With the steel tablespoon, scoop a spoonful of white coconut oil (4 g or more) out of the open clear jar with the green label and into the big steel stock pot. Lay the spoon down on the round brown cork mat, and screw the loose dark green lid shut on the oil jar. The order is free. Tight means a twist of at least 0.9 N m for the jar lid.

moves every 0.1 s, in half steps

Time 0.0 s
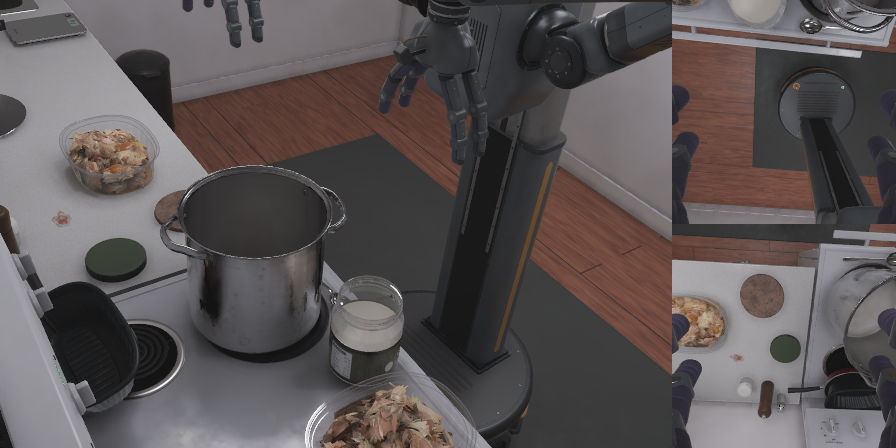C538 R457635574500600500559500420151t522413676i522587676m478587676r478413676e485589675 L547647510500600500441500580151t522588676i522412676m478412676r478588676e654586516

R500502500t500501500i500499500m500499500r500501500 L500502500
R508510501501498494500t500509500i500491500m500491500r500509500 L503502500498498501500
R524524505504496485500t500512500i500488500m500488500r500512500 L508504501497494502500
R540540507505494474500t500511500i500489500m500489500r500511500 L514504502494492502500
R556554508508492464500t500507499i500490499m500490499r500510499 L517504502492488503500
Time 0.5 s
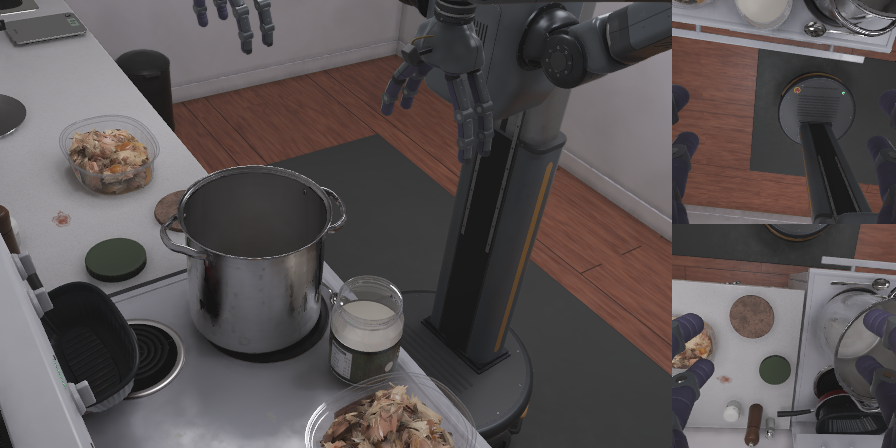C538 R464641575515599503562493422129t522426676i522574676m478574676r478426676e483592675 L550648510498600497437502577151t522588676i522412676m478412676r478588676e656587517

R571572512511488452500t500505500i500489500m500489500r500511500 L522506503488484504500
R584584512512486443500t500505500i500489500m500489500r500511500 L527508502486482505500
R590588513513486440500t500507500i500488500m500488500r500512500 L530508503488480507500
R591586514513488438500t500508500i500489500m500489500r500511500e468560484 L531510502488476507500
R588576517512488436500t500508500i500489500m500489500r500511500e471564484 L536514501487472510500
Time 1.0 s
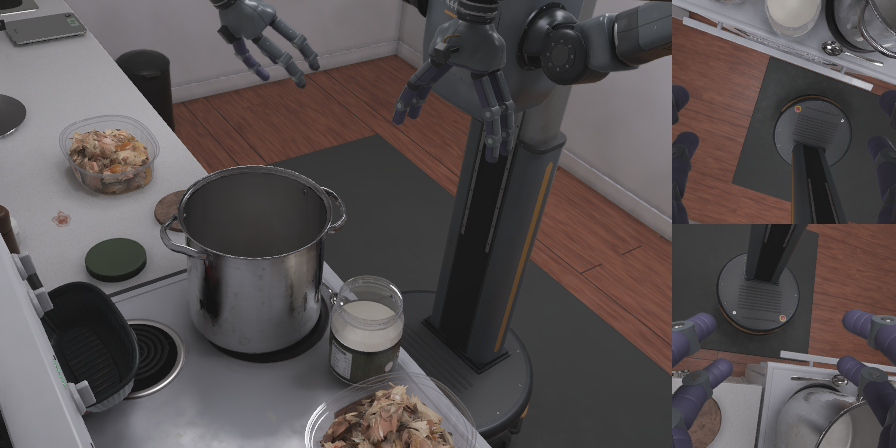C538 R490662579562576519561468427100t522436676i522556676m478556676r478444676e474607671 L557650510494598484422505562151t522588676i522412676m478412676r478588676e666590520

R583566518509488436500t500508500i500488500m500488500r500512500e472568483 L537518500487470512500
R579554518508490434500t500509500i500488500m500488500r500512500 L536522498490468513500
R574542519508490434500t500509500i500488500m500488500r500512500 L532524496492468513500
R569532518506492435500t500509500i500488500m500488500r500512500 L528528497494470515500
R563522518506494435500t500511500i500488500m500488500r500512500 L525532496496470515500
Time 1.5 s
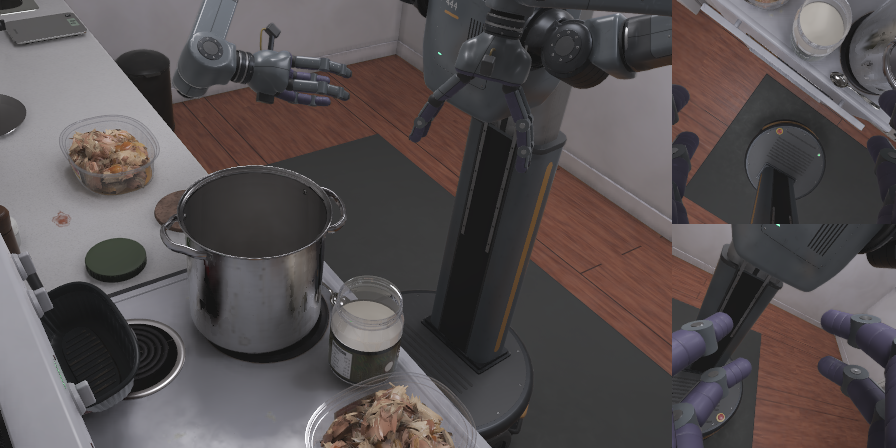C538 R511672584592525530539441429068t522451676i522538676m478538676r478462676e467627667 L566656509486595473407497536151t522588676i522412676m478412676r478588676e680599525

R554514519506496435500t500512500i500488500m500488500r500512500 L520536497500468517500e535520526
R549510518505498436500t500512500i500487500m500487500r500512500 L514538499503468518500e533514528
R542506516505500436500t500512500i500487500m500487500r500513500 L508540501503470518500e526512525
R532504513505502436500t500512500i500494500m500494500r500506500 L504542502506472518500e521508524
R523504510504504435500t500512500i500495500m500495500r500506500 L497548502510472517500
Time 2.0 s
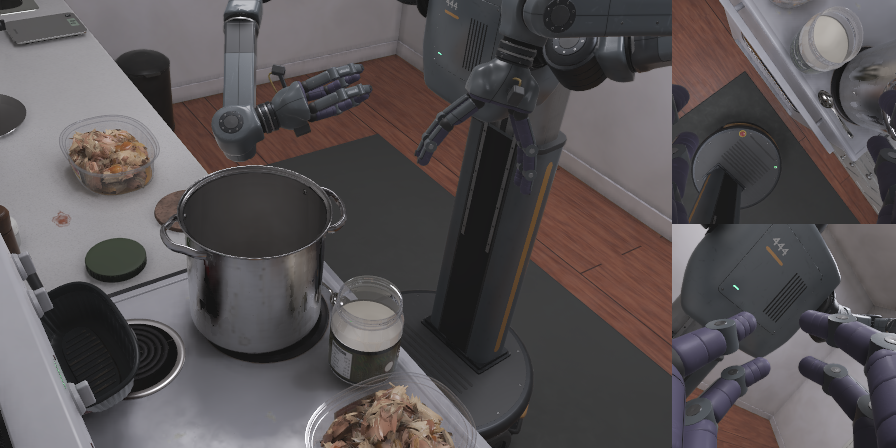C538 R523671589589466530499432427032t522471676i522522676m478522676r478478676e465647666 L568667509477593472403478507151t522588676i522412676m478412676r478588676e688604531

R516502508504506435500t500512500 L489552506513472518500
R508502504504508439500t500508497i500485495m500485495r500515495e507556502 L485556506515474516500
R502504503504510445500t500503500i500499500m500499500r500501500e509556506 L482554509515476514500
R498506501505510446500t500501501e516574518 L478556511516478511500
R494510499505512446500i500506502m500506502e524590529 L475560514517480510500
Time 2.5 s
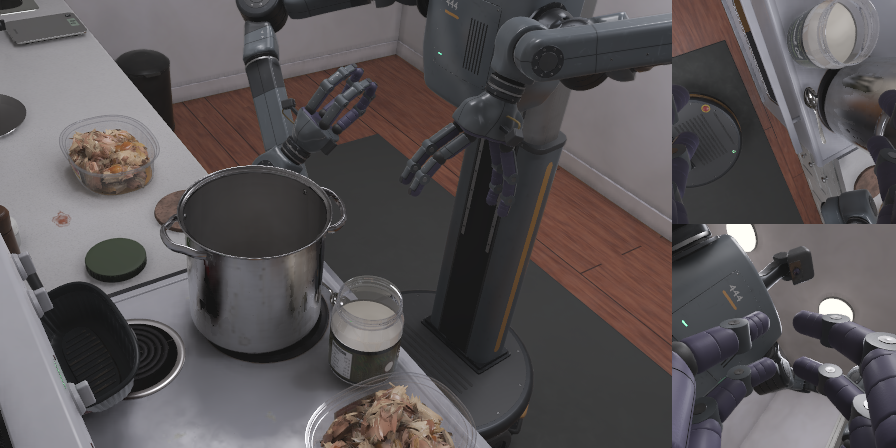C538 R523670589559423522458447427019t522480676i522518676m478518676r478482676e468667667 L563682512471594479408467479151t522588676i522412676m478412676r478588676e687604529

R492514499506514445500e531592532 L472566519520480507500
R488518497508516444500r500499500e537588532 L472572519520480503500
R484522495510518440500e543584530 L471574522518480501500
R481528492511520442500e545576526 L474574525517482500500
R481532492512520443500e544568522 L476574528516484498500
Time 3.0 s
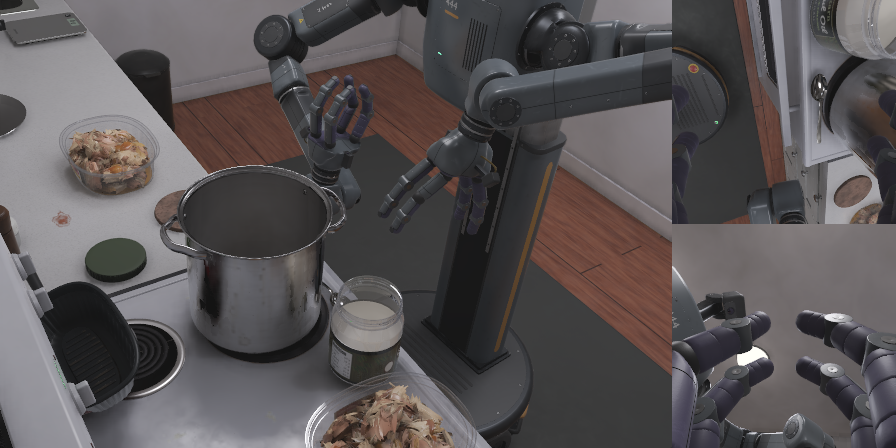C538 R517675587513401509426485435020t522480676i522519676m478519676r478481676e479692674 L555702518473596491414472457151t522588676i522412676m478412676r478588676e676609513

R484534492512518449500e540554517 L482566526515488496500
R487532492512516459500e535542514 L487554522512492496500
R488530494511514464500e531534512 L489548518509492496500
R491530494510512467500e527530510 L489544518506494495500
R492528493510510470500e523524508 L489538516505496496500
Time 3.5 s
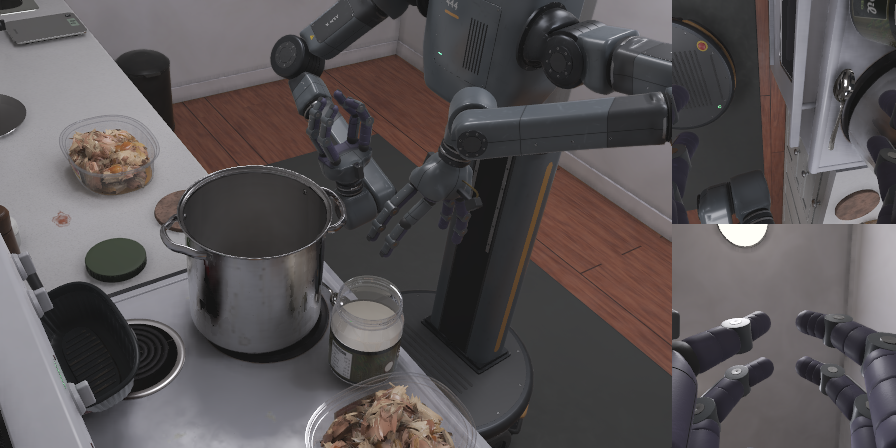C538 R512683585476403499418521446020t522480676i522519676m478519676r478481676e490704677 L552715524478597499417480448151t522588676i522412676m478412676r478588676e667624501

R492526493508510474500e522522506 L490536513503496498500e475504486
R494526495509510476500 L490534510503496498500e469474488
R494528495511510474500 L488536511506496498500e458458491
R490542490514512462500 L480546510506496498500e433438490
R491558484520518450500e549542506 L473558508505496496500e413440488
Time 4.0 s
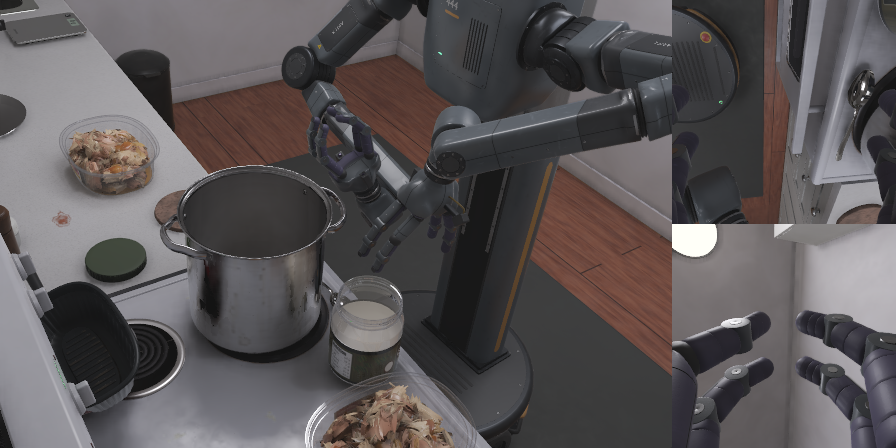C538 R509693582447415493424550459020t522480676i522519676m478519676r478481676e496711677 L548726527481598502419485443151t522588676i522412676m478412676r478588676e653616497

R496568481525518446500e576554518 L472556503e423468488
R499570478525516446500e596558528 L473548498e444490489
R505572476526516445500e612556529 L479538496e458496491
R510574473528514444500e625550526 L482532496e468500494
R514576469528510441500e634542519 L484526495501500502500e478500497
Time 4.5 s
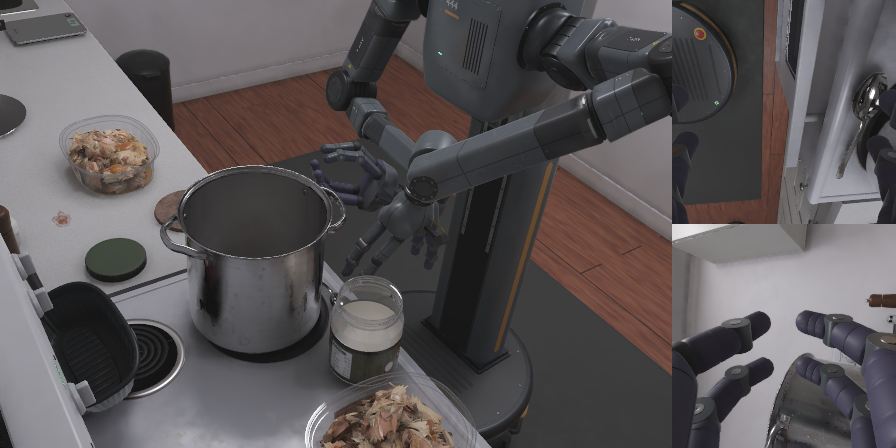C538 R508714575411456488457589487020t522480676i522519676m478519676r478481676e525726683 L542738527481598503419487443151t522588676i522412676m478412676r478588676e635612493

R517576462528506441500e640532513 L488520497
R521572454527502442500e616520495 L490516497
R523564450522498443500 L493514498
R523550450519496448500 L493514498
R520540453513496458500 L490514497
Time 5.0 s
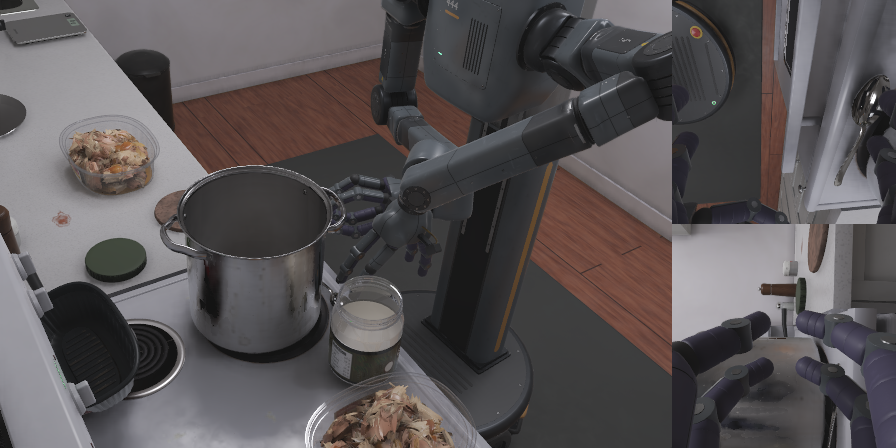C538 R514732562401508485507599508020t522480676i522519676m478519676r478481676e552732679 L539741526481598504419487443151t522588676i522412676m478412676r478588676e629612493

R514530465510496470500
R509520478507496480500 L498504501
R508512484504496485500
R506510488502498489500
R504508492502498493500
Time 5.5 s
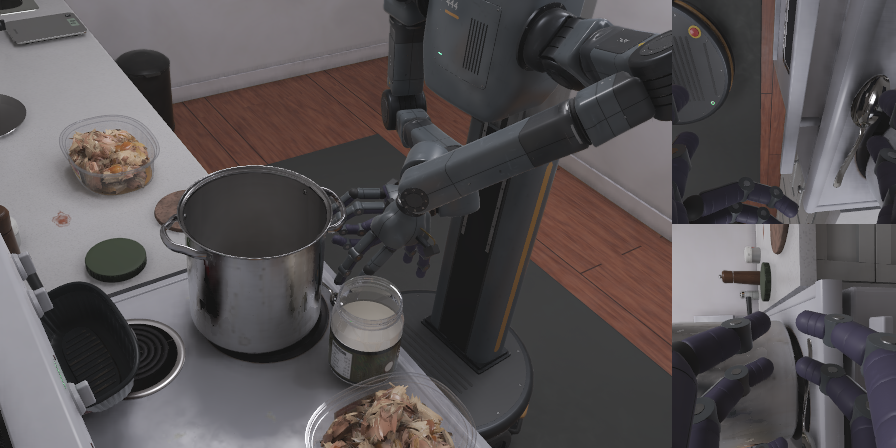C538 R516737557404525484523596513020t522480676i522519676m478519676r478481676e559732674 L539742526481598504419486443151t522588676i522412676m478412676r478588676e628612492

hold
hold
hold
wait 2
R498504501 L500504500
R498506501
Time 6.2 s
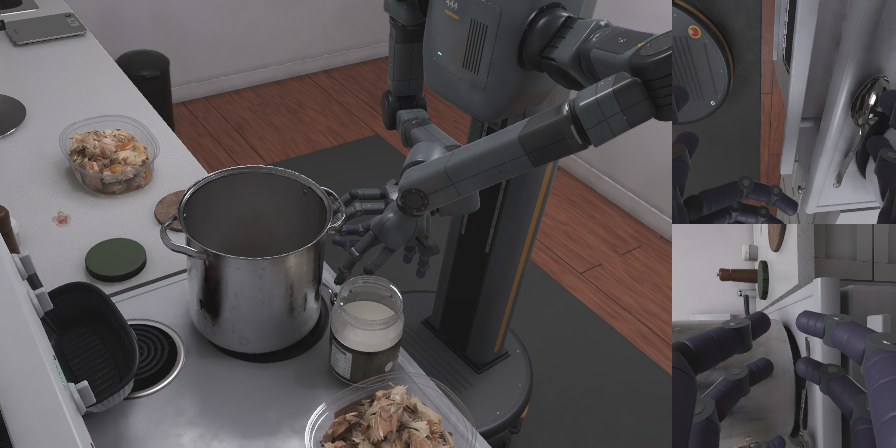C538 R516738557405525484523596514020t522480676i522519676m478519676r478481676e559732674 L539742526481598504419486443151t522588676i522412676m478412676r478588676e628612492

hold
hold
hold
L497506500
L494510499
L494512499
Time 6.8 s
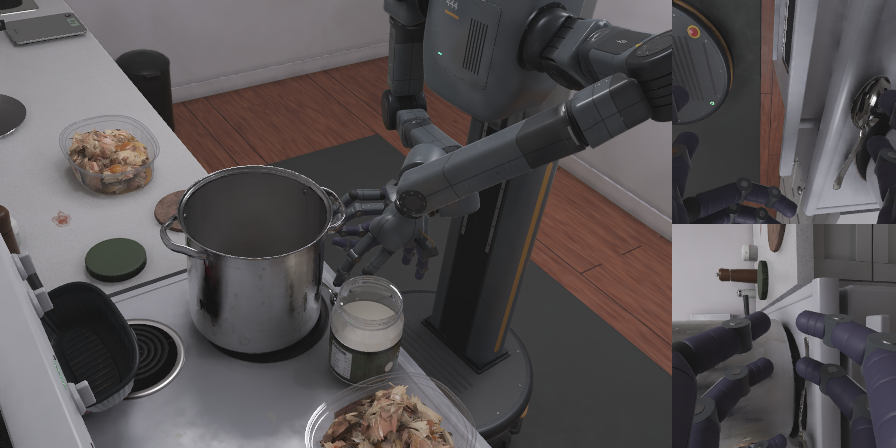C538 R516738557405525484523596514020t522480676i522519676m478519676r478481676e559732674 L538743525481598504419486443151t522588676i522412676m478412676r478588676e627613492

L494514499
L497514500
L496512498500502500500
L494512499
L494512499
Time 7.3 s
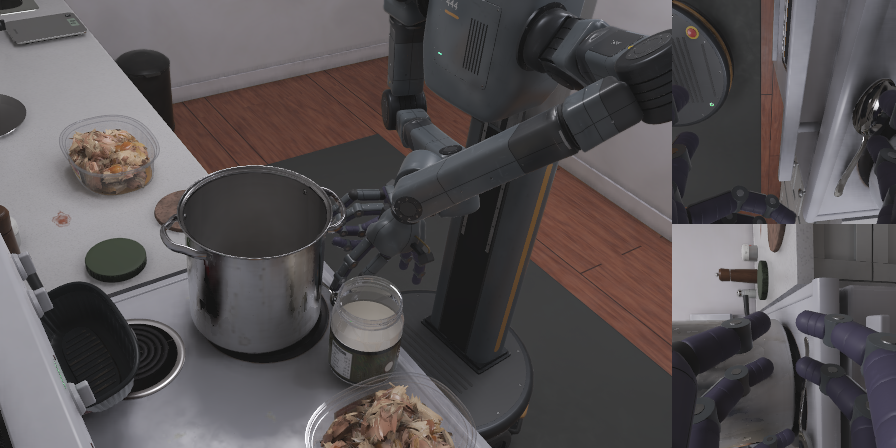C538 R516738557405525484523596514020t522480676i522519676m478519676r478481676e559732674 L537746525481598504419487443151t522588676i522412676m478412676r478588676e624614492

L494512499
L497512500
L500512500
L500512500
L500514500
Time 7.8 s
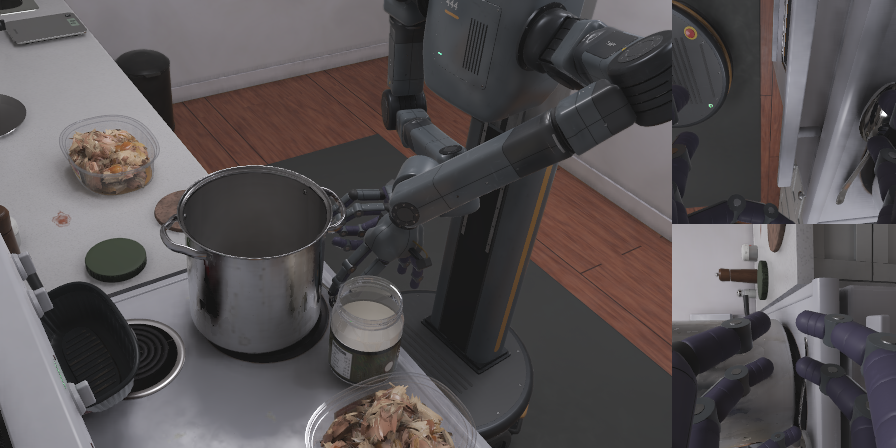C538 R516738557405525484523596514020t522480676i522519676m478519676r478481676e559732674 L536749525481598504419487443151t522588676i522412676m478412676r478589676e621614492

L500514500
R500502500 L501514502
L501500502r500497501
L500498500r500496502
hold
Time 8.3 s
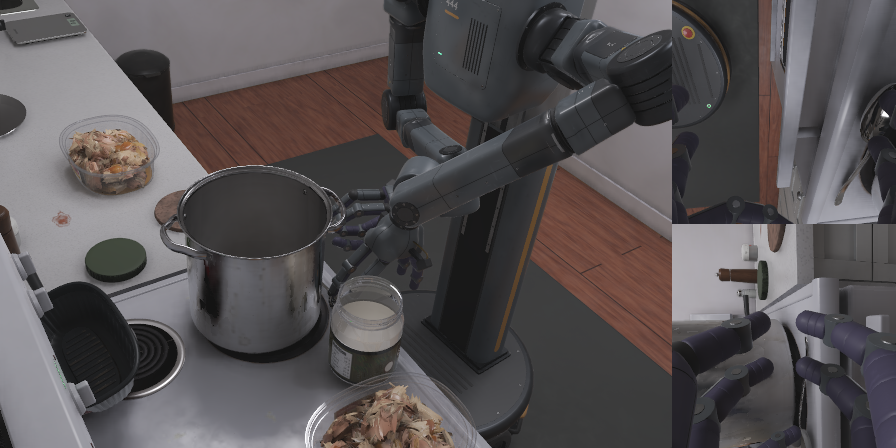C538 R516738557405525484523596514020t522480676i522519676m478519676r478481676e559732674 L536749525481598504419486443151t522588676i522412676m478412676r478589676e621614492

Lr500498501
hold
hold
Lr500497501
hold
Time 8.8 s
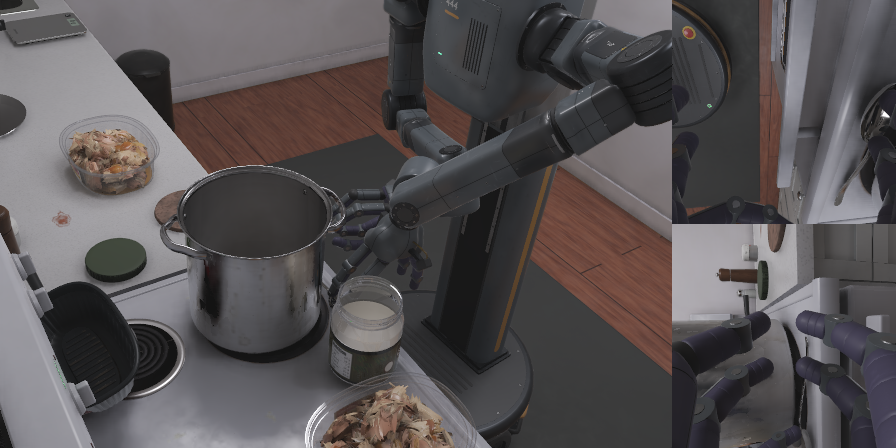C538 R516738557405525484523596514020t522480676i522519676m478519676r478481676e559732674 L536749525481598504419486443151t522588676i522412676m478412676r478588676e621614492

L501506502500502500500t500499500
L501508502
L504508499502506499500r500497501
L506506495502512499500
R504506495 L510506490502518499500r500496501
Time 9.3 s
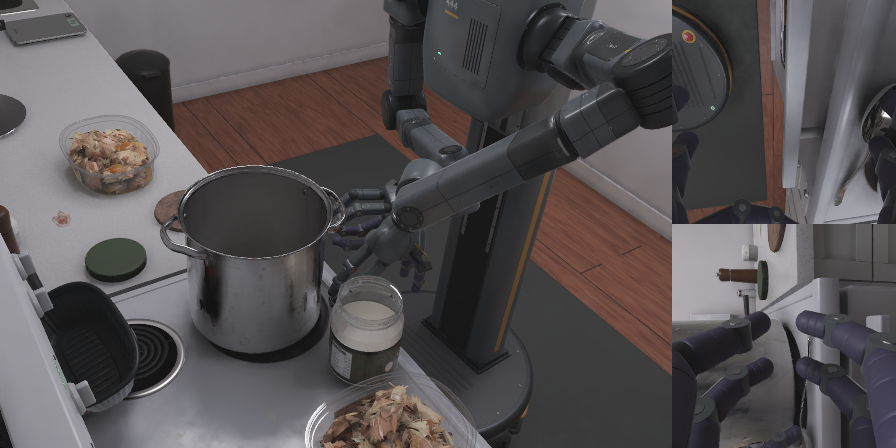C538 R516738557405525484523596514020t522480676i522519676m478519676r478481676e559732674 L537750524480598505415485449151t522588675i522412676m478412676r478589675e623615491

R510510487 L516506485503524498500t501499501
R518514477500502500500 L518506481507528500500r500496501
R523516470497504500500 L517506480511528502500r500495502
R523516470 L516506481514524502500
R519516476 L512506483518520504500
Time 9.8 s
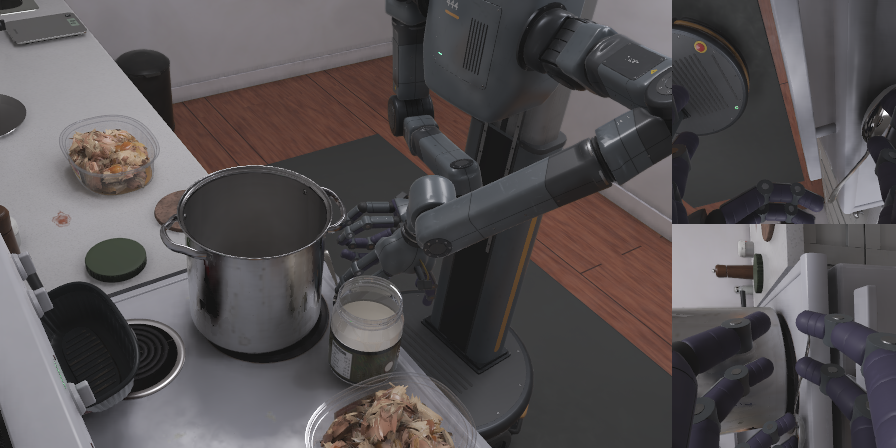C538 R521741550404525485524596512020t522480676i522519676m478519676r478481676e562732667 L541749520480596518406486470151t522589676i522412676m478412676r478587676e637624490

R514512482500502500500 L508506487518514504500t500497501r500496502e541528502
R509510486 L505506494516510501500e518512501
R508510487499500498500 L504506495512508499500e506504501
R509508488499500498500 L502508496509504498500
R507506492 L502508499506502498500t501496501r500498501e500498500
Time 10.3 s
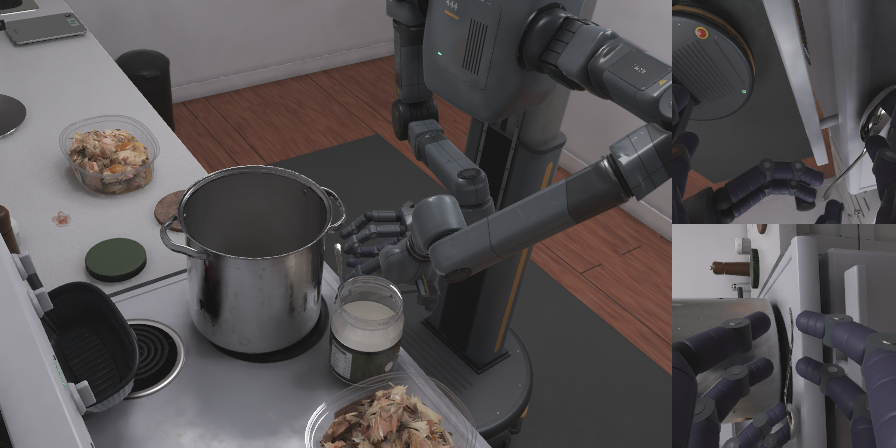C538 R524743546404525486524596512020t522480676i522519676m478519676r478481676e565731662 L542749518478593529404485476151t522589676i522412676m478412676r478586677e643629490

R502504496 L503508500503502498500e497494500
Lr500499500e494494499
hold
hold
Re486502495 Lt500496502
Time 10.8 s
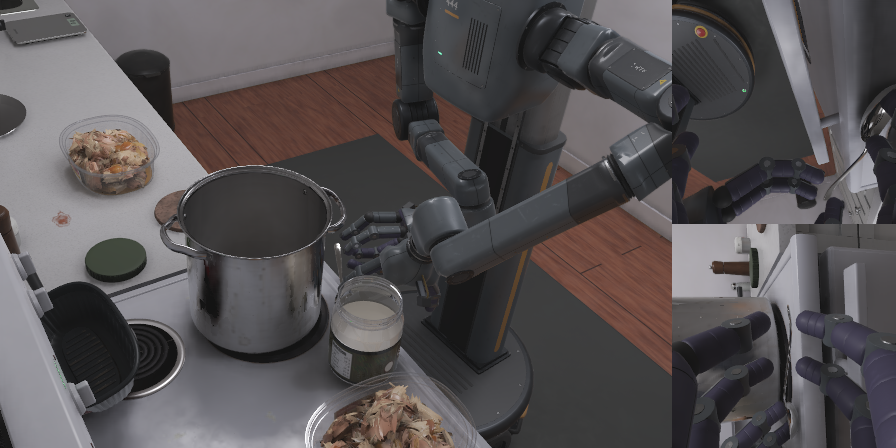C538 R524744546404526486524596512020t522480676i522519676m478519676r478481676e565731661 L542749518478593530404485476151t522588675i522412676m478412676r478587676e643629490

Re471504492 Lr500499500
Re464502489
Re463502488 Lt501495502
R499506498498504501500
R496512495497512502500e518496477 Lr500499501
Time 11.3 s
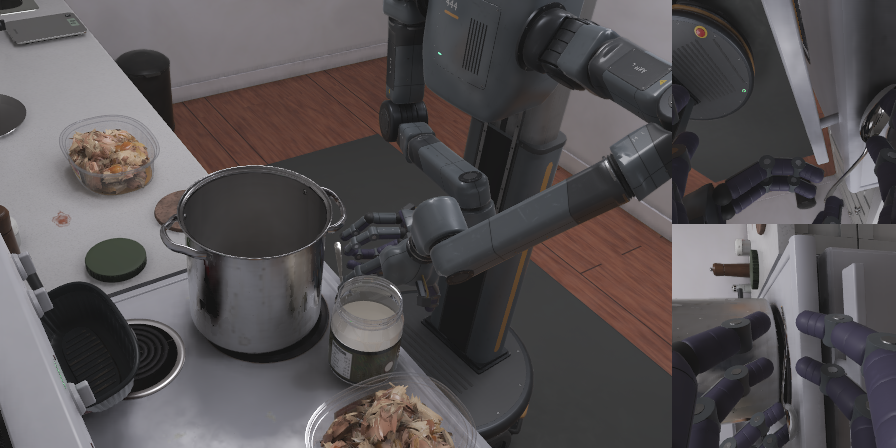C538 R524744546404525488523597510020t522480676i522519676m478519676r478481676e557732659 L542749518478593530404485476151t522588676i522412676m478412676r478587676e643629490

R491516492496516505500e534494472 Lr500500501
R485516494498510504500e521496482
R480512497498504501500e502498493
R479506498e493500498 Lt500495501
R482506499
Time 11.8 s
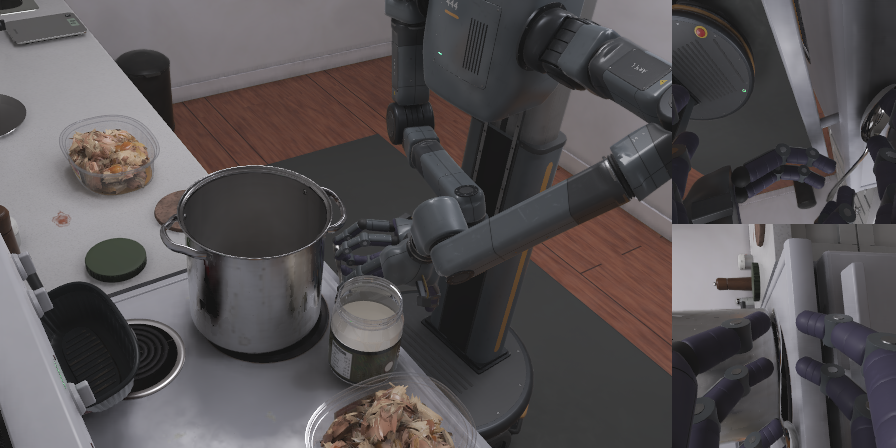C538 R519747545403522494522597507020t522480676i522519676m478519676r478481676e561731655 L542749518478593530404485476151t522587676i522412676m478412676r478588676e643629490

hold
Lr500499500
hold
hold
Rt500506500i500495500m500495500r500505500 Lt501496502
Lr500498500
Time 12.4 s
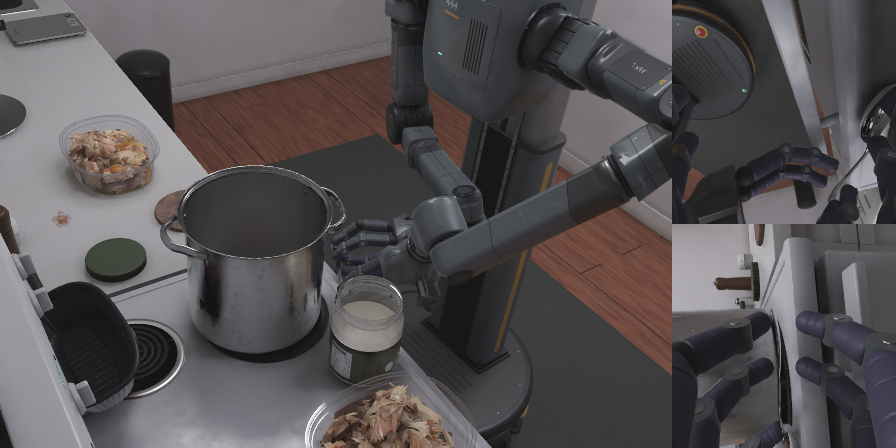C538 R519747545403522494522597507017t522482676i522519676m478519676r478482676e561731655 L542749518478593530404485476151t522587676i522412676m478412676r478588676e643629490

Rt500506500i500495500m500495500r500505500
Rt500506500i500495500m500495500r500505500 Lt500497501
Rt500506500i500495500m500495500r500505500
Rt500501500i500495500m500494500r500506500 Lr500501500
Rt500499499i500494500m500494500r500506500 Lt501496501
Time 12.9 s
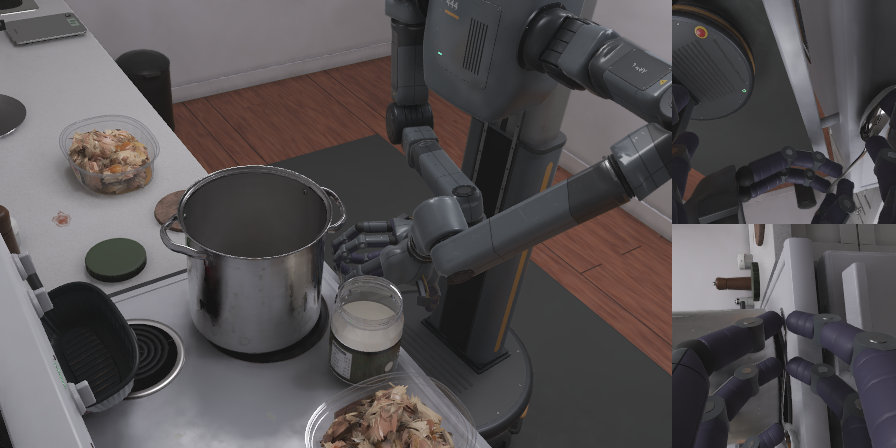C538 R519747545403522494522597507001t522490677i522511676m478511676r478489676e561731655 L542749518478593530404485476151t522588676i522412676m478412676r478587676e643629490

Rt500504499i500497499m500497499r500503499
Rt500511496i500490495m500490495r500511494
Rt500516493i500482490m500482490r500520489
Rt500516492i500478488m500478488r500522488
Rr500521489
Lt501496502
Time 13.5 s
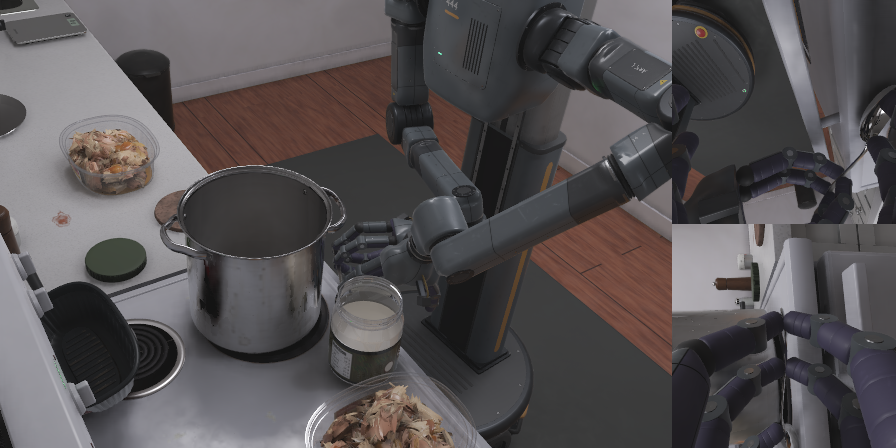C538 R519747545403522494522597507000t522492676i522508675m478508675r478492675e561731655 L542749518478593530404485477151t522588676i522412676m478412676r478588676e643629490

hold
hold
Le487490500
Le480476500
Le471466502
Le470462503
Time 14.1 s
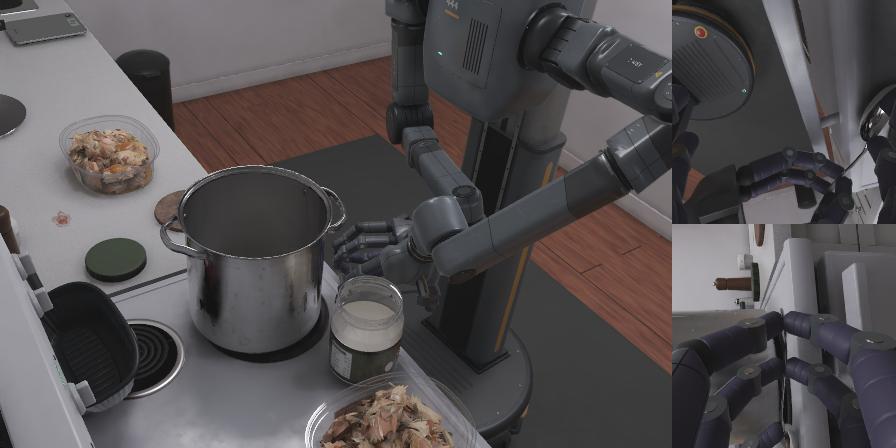C538 R519747545403522495522597507000t522492676i522508675m478508675r478492675e561731655 L542749518478593530404485476151t522588676i522412676m478412676r478588676e640625490

Le468460504
L503500500t500494500i500505500m500505500r500495500e475462506
L507480502500500497500t500495500e498466511
L512462499496504501500t500496500i500505500m500505500r500495500
L516458485484512512500t500502500i500504500m500504500r500495500
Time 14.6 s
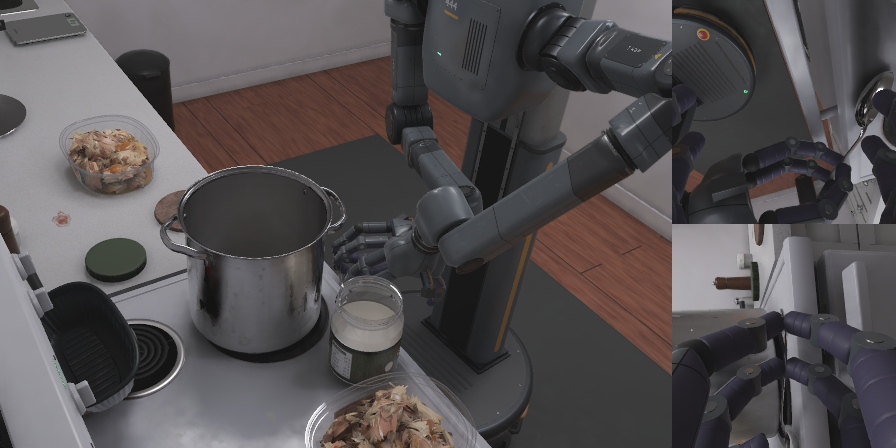C538 R519747545403522494522597507000t522493676i522508675m478508675r478492675e561731655 L544743517477593527404482479145t522582676i522418676m478418676r478581676e639616493

L516468475474520522500t500494502i500511503m500511503r500489503
L514478469469524526500t500498500i500502500m500502500r500498500e565480526
L514486465466526528500t500497499e557476530
L512488463464526529500t500494501i500510501m500510501r500489501e557478532
Rt500516492r500520490 L514488465464526529500t500479503i500533502m500533502r500467502e555480534
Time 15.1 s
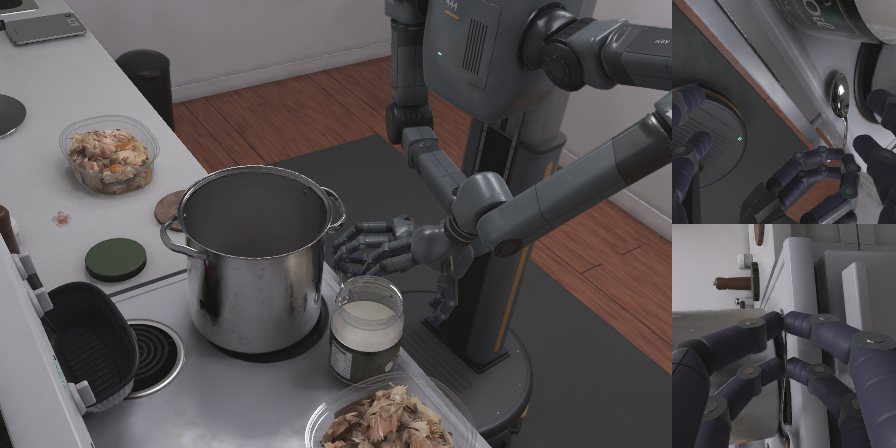C538 R519747545403522494522597507000t522493676i522508675m478508675r478492675e561731655 L547737507455589506411455512127t522575678i522429678m478429678r478570678e657612500

L515488464463526528500t500501499i500497499m500497499r500504499e547480532
R501498502 L512492463463524528500e539486528
R497490510 L509496468466522525500i500480497m500480497e532492523
R492480516 L507498472470520520500e532502519
R494468519e521500522 L506498475472516519500e540516520
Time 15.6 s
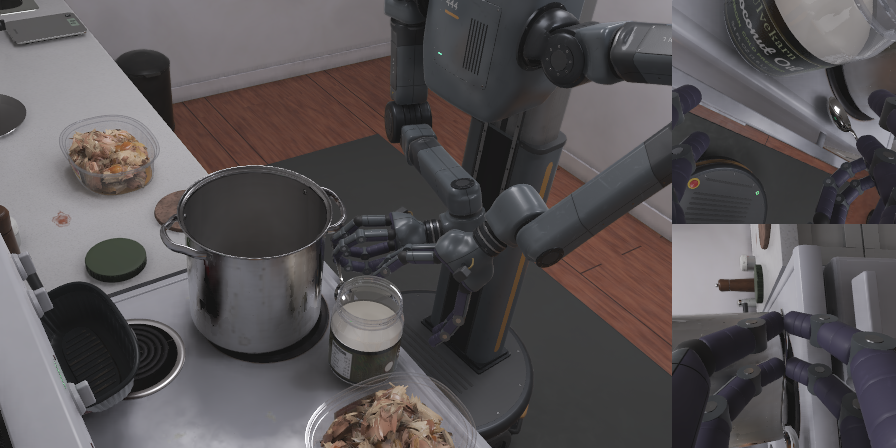C538 R518743547403522494522597507000t522493676i522508675m478508675r478492675e560731657 L549734498435576492430445546137t522579676i522422676m478422676r478578676e668612506

R502450519e537498520 L503498478472516519500e540522517
R512434516e524498512 L504498479470516517500e520508510
R514418512501500502500e510500503 L505502476467518520500e510502507
R513402508504496505500e503500498 L501504472463520520500e510512503
R514392495509488508500e494500489 L497504472458520521500e509520498
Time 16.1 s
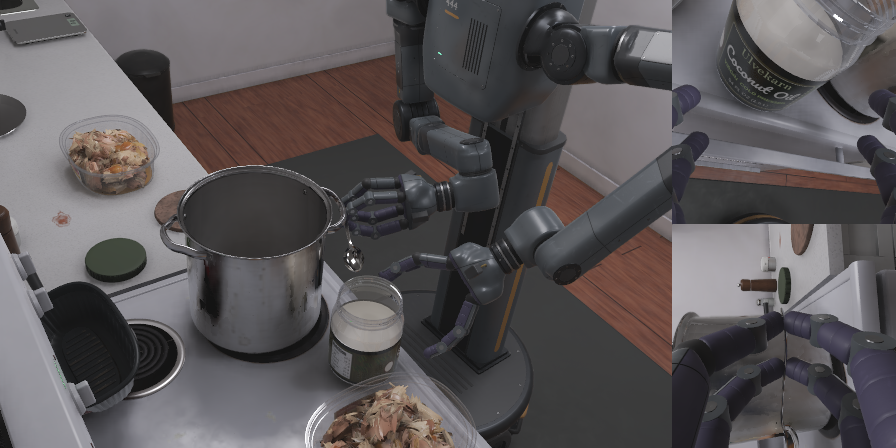C538 R521720550403521492520597510000t522493675i522508675m478508675r478492675e565731660 L549733491420557483451453574138t522579676i522422676m478422676r478578676e674618508

R514392475514480515500e475500476 L498506474457518522500
R512400459519476518500e456500468 L499508476457518522500
R506412451521474522500e441498462 L498508477460518520500
R502420446521472522500e448498464 L493508478462516519500
R498418441521470522500e460494467 L493508478462516519500
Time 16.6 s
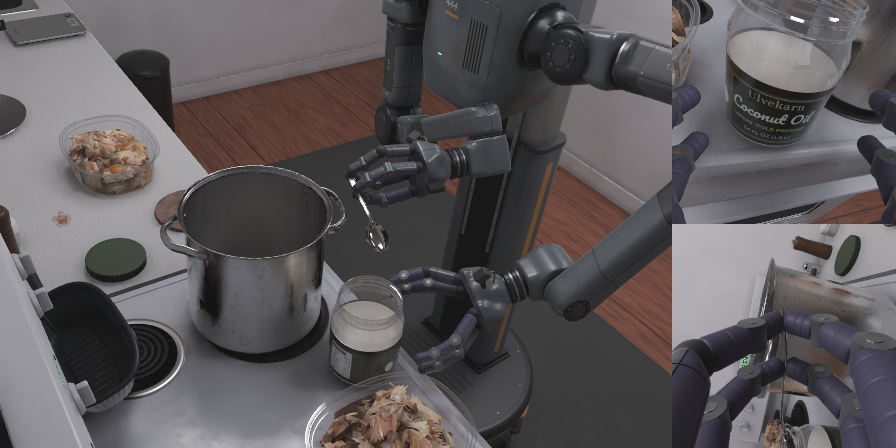C538 R523694537405508471498595531000t522493675i522508675m478508675r478492675e554731652 L548734484407532481473480594138t522579676i522422676m478422676r478578676e674629505

R496412435524468522500r500519491e464492465 L496506481463514518500
R490410430524466522500e461490462 L499506486472510513500
R483412428522466523500e453486458 L499506488482508509500
R480420433520470520500e427476450 L497504492489506506500
R477430440518474517500e426472451 L496504495492502503500
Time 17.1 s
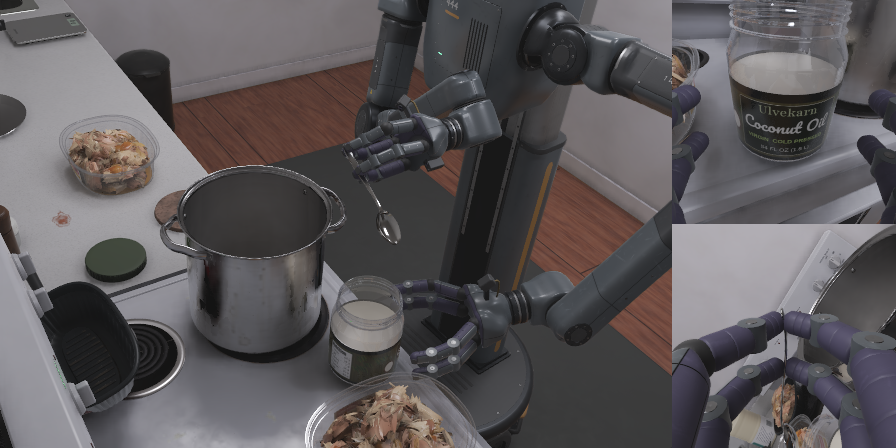C538 R520669517416499445469583547000t522493675i522508675m478508675r478492675e541727641 L547734481403519484483498599138t522579676i522422676m478422676r478578676e674637503

R475430436518472517500e442472453 L498504497494502502500
R470424427522470519500e464472452
R468422427522470519500e472468449
R470432433518474517500
R475446446514478512500
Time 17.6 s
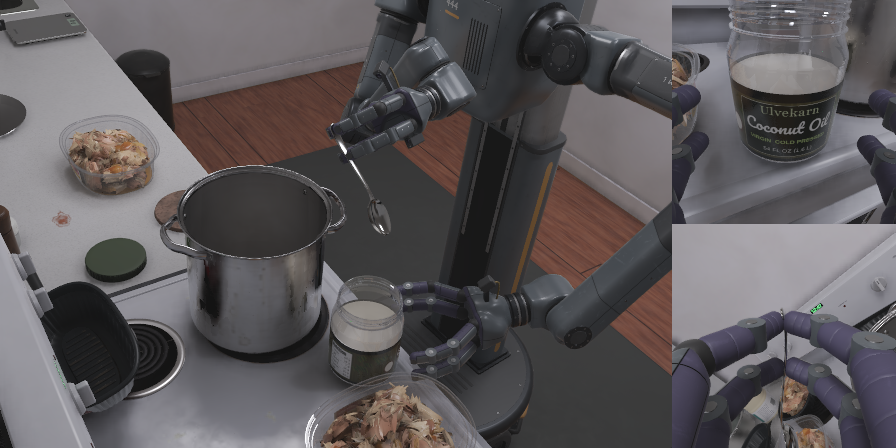C538 R513649497432499427444566551000t522493675i522508675m478508675r478492675e530718628 L547734480403518484484500599138t522579676i522422676m478422676r478578676e673638502

R480462463509484508500
R486472475506488505500
R490482483505492504500
R493488488502494503500
R495496494501496502500t500517491
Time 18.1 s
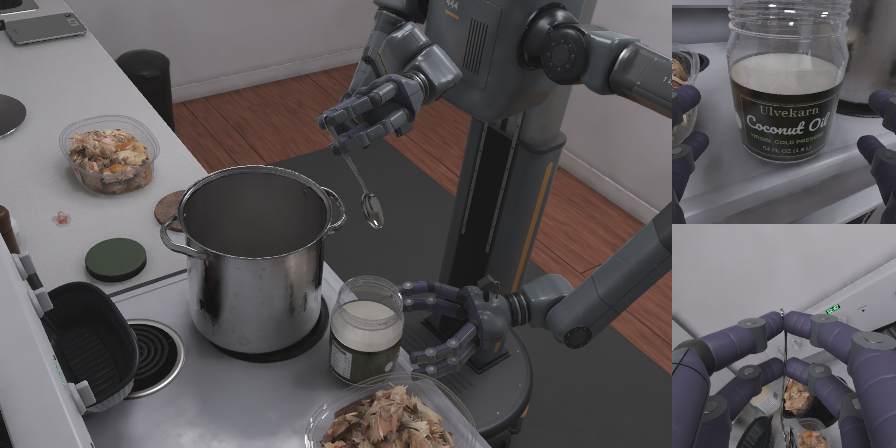C538 R510642491438500421437560549000t522493675i522508675m478508675r478492675e525713622 L547734480403518484484500599138t522579676i522422676m478422676r478578676e673638502

hold
hold
hold
L476510498
L449518496500502503500
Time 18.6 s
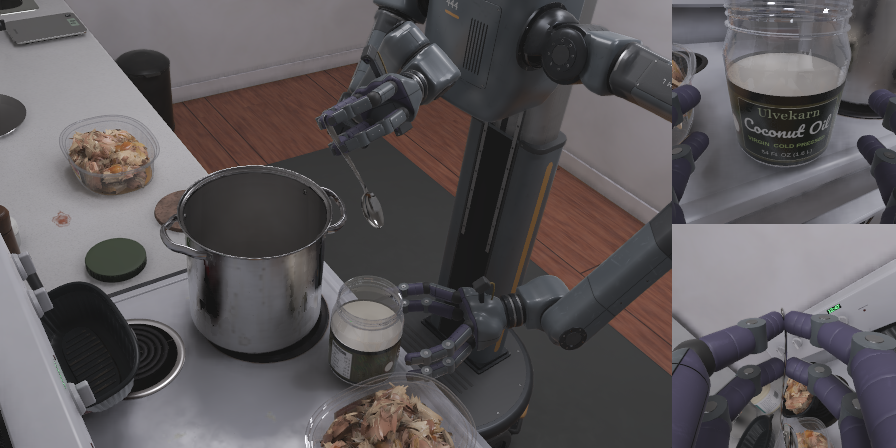C538 R510642491439500421437560549000t522493675i522509675m478508675r478492675e524713622 L544735480403518485484500599138t522579676i522422676m478422676r478578676e673640502

L433520490
L429518488
L441512492
L459508496
L479504498
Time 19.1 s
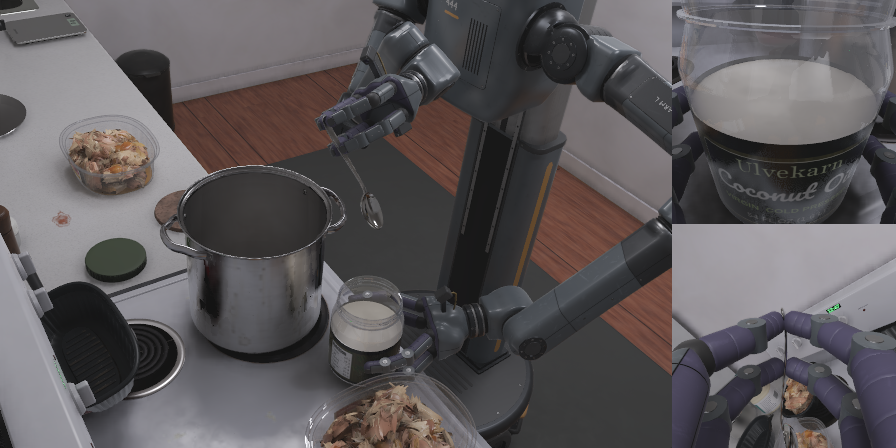C538 R510642491439500421437560549000t522493675i522509675m478508675r478492675e524713622 L528738478402516485485500599138t522579676i522422676m478422676r478578676e669655500

L494504499
hold
hold
Lt500494500i500504500m500504500r500496500
Lt500486500i500512500m500512500r500488500
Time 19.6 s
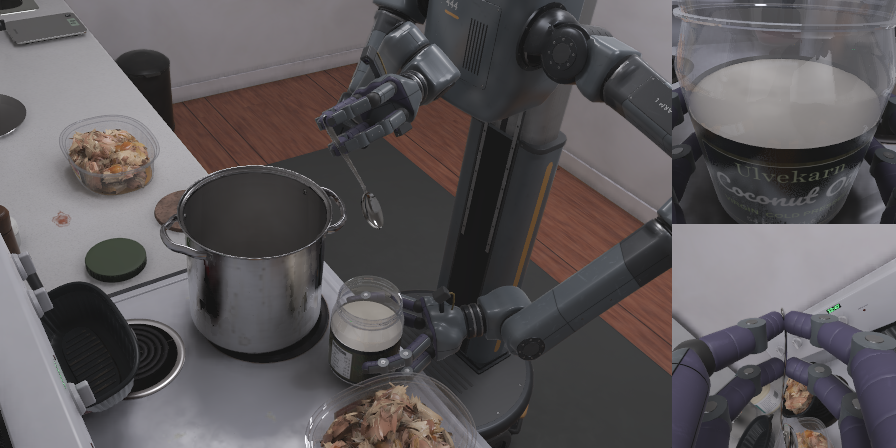C538 R510642491439500421437560549000t522493675i522509675m478508675r478492675e524713622 L528739478403517485485500599132t522575676i522424676m478424676r478576676e669656500

hold
Li500511500m500511500r500489500
Lt500502501i500505501m500506501r500494501
Rm500480490r500518492 Lt500491503i500521502m500522502r500479502
Lt500479502i500535500m500537500r500463500
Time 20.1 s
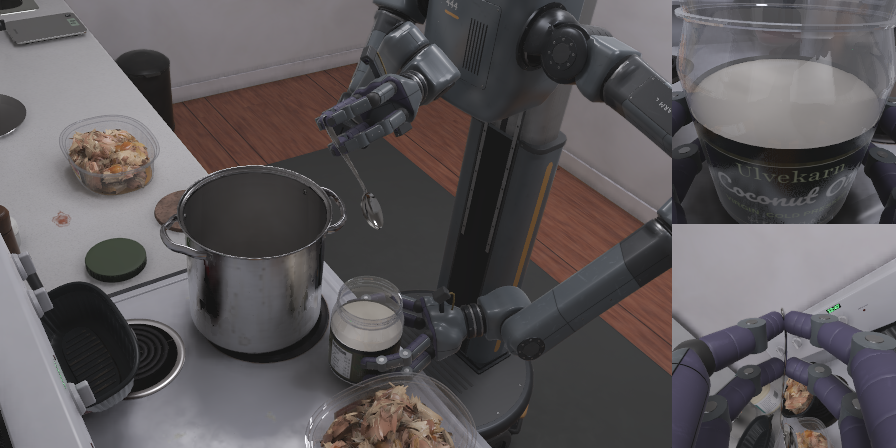C538 R510642491439500421437560549000t522493675i522509675m478508675r478492675e524713622 L528739478403517485485500599115t522568677i522434677m478433676r478568676e669656500

Lt500475500i500538498m500540498r500458498
Lt500477500
Lm500537498
Li500535498m500537498
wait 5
L500498500
L502480499
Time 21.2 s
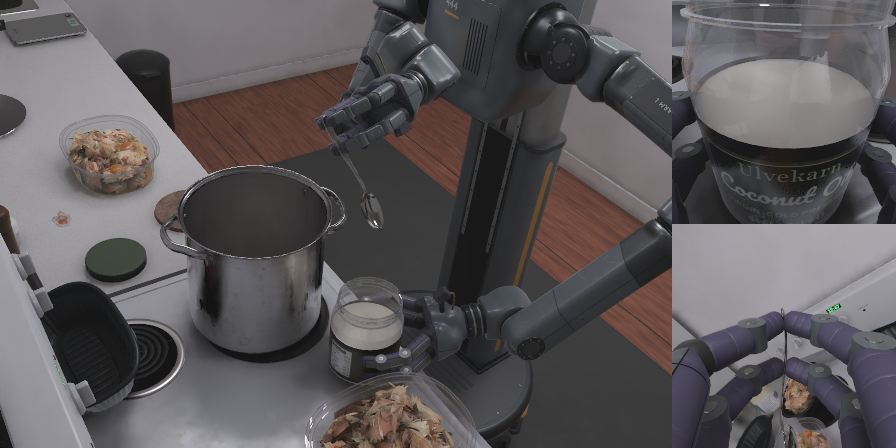C538 R510643491439500421437560549000t522493675i522509675m478508675r478491676e524713622 L528738478403517485485500599108t522565677i522437677m478436677r478565677e669656500

L505456494
L504428489
L504412492
L505408496
L505418496
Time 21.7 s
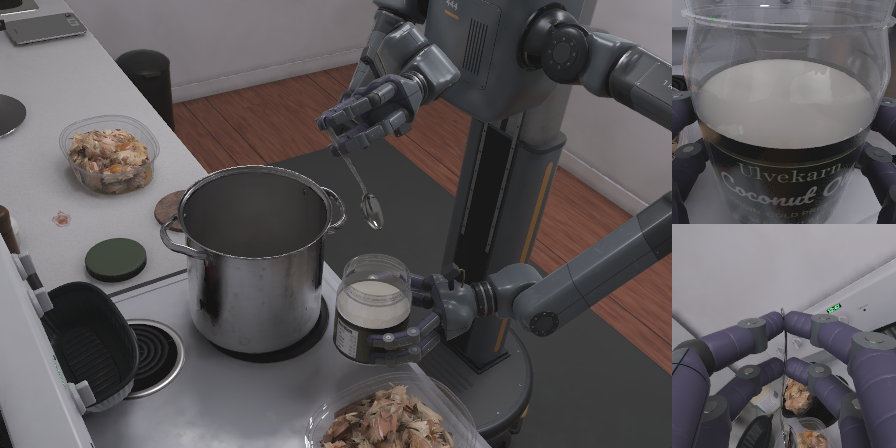C538 R510642491439500421437560549000t522493675i522509675m478508675r478491676e524713622 L530721475403517485485500599108t522565677i522437677m478436677r478565677e672641502

L503440498
L500454497
L500466500
L501472502
L501482502
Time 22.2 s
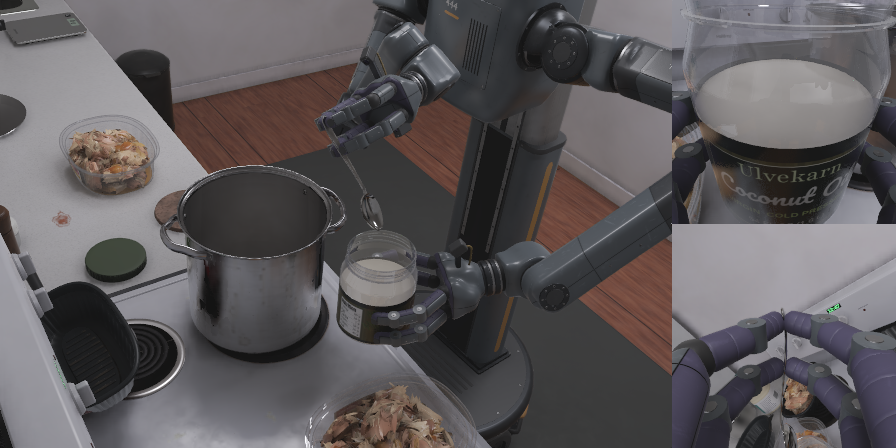C538 R510643491439500421437560549000t522493675i522509675m478508675r478491676e524713622 L530709475403517485485499599108t522565677i522437677m478436677r478565677e674632504

hold
hold
hold
R510508497507500510500
R520516493514500519500
